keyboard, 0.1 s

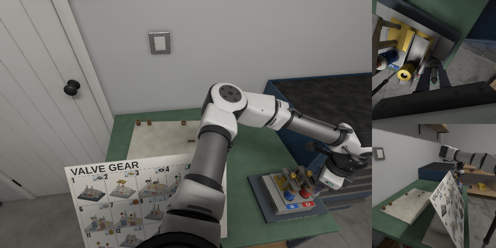R 437 571 280, 0 100 1, 69 -1 73, 20. Base. Camera 657, 0 70 71, 100 0 0

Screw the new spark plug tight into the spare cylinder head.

> e10 x3
